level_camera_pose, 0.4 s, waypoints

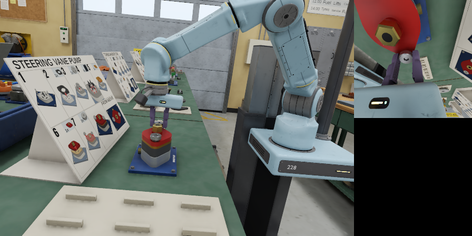R -48 213 674, 0 100 0, -99 0 13, 27. Camera 312, 3 28 96, 100 -9 0
R488553418500600500401500513027

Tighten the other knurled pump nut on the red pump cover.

R491554419501600500449500586000
